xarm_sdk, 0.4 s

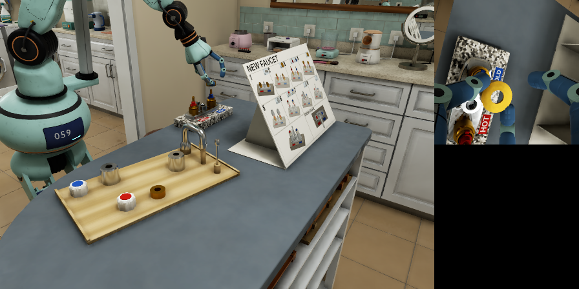R 425 392 985, 31 38 -87, 95 -18 25, 42, tips 0 -29 149, 30 17 147, -20 13 147. Camera 1140 -494 1292, -55 70 -45, 79 62 0
arm.set_servo_cartesian([424.9, 391.7, 984.6, 163.7, -24.8, 86.3])
arm.set_gripper_position(253)
arm.move_thumb(0.0, -29.1, 148.7)
arm.move_index(30.0, 17.4, 146.5)
arm.move_middle(-19.8, 12.7, 146.6)

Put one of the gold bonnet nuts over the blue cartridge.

arm.set_servo_cartesian([421.5, 397.8, 975.4, 164.3, -24.9, 87.1])
arm.set_gripper_position(166)
arm.move_thumb(0.0, -25.2, 147.7)
arm.move_index(29.9, 17.4, 146.6)
arm.move_middle(-15.8, 7.4, 144.8)
